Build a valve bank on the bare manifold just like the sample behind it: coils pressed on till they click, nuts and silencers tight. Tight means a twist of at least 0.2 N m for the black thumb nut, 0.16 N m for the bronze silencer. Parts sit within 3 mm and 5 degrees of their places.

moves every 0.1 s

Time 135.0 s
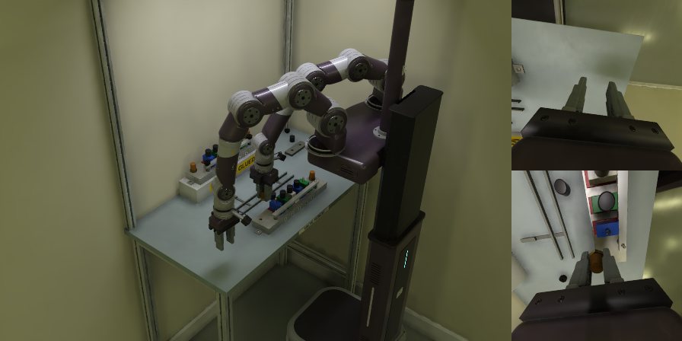C534 R504826677501600501579500439024e545713695 L474828617500600500432500427038e493704625

R490520464499503500500
R495527479499503501500
R498524491
R500516498
R501508500
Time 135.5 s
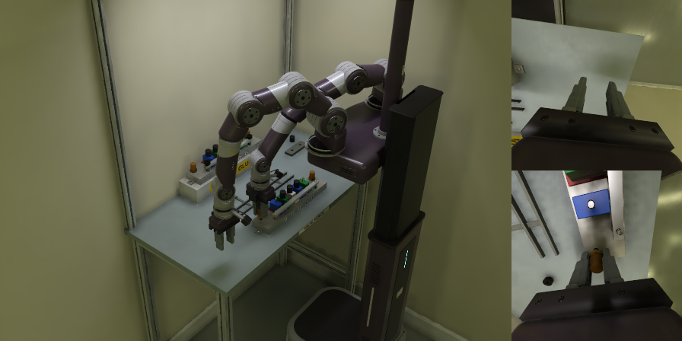C534 R502837668500600500578500437024e546729689 L474828617500600500432500427038e493703625

hold
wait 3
R501499501
L502499501
R501499501
hold
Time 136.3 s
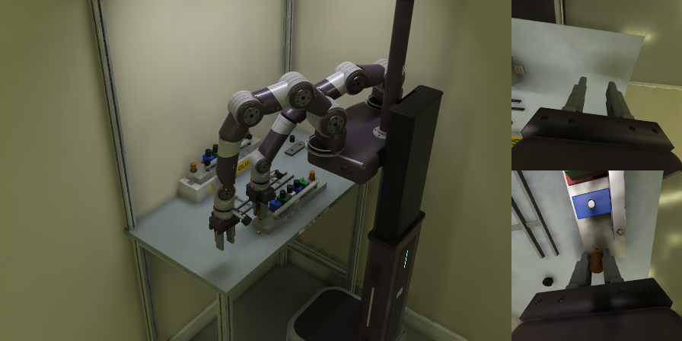C534 R501837669500600500578500437024e546730689 L474828617500600500432500427038e493704625

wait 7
R502500501
R503501502
R503502502
R502502501
R501503501
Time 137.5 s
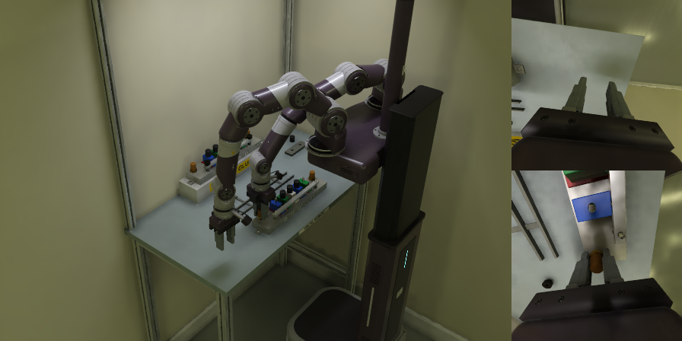C534 R502838669500600500578500437024e546730690 L474828617500600500432500427038e493704625

R501504500
R501504500
R501504500
R501502501
R501499500
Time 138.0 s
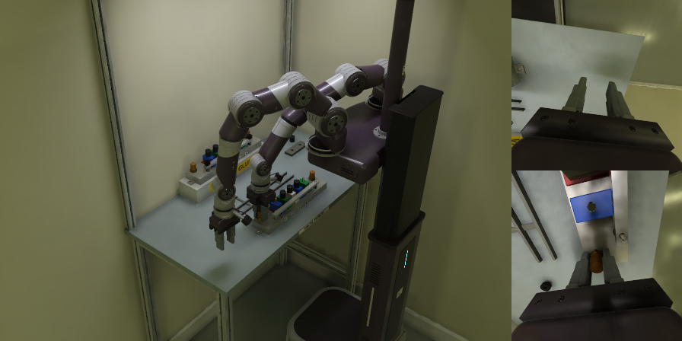C534 R502840669500600500578500437024e546733690 L474828617500600500432500427038e493704625

hold
hold
hold
hold
hold
R501499501500500500510
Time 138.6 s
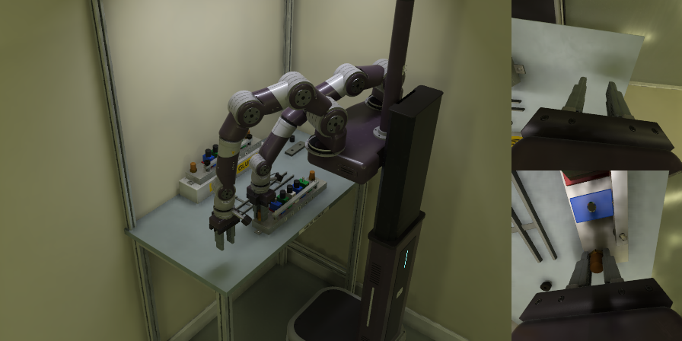C534 R502840669500600500578500437024e546733690 L474828617500600500432500427038e493704625

R501499501500500500509
hold
hold
R502496500 L502497502
R502489500 L504494506
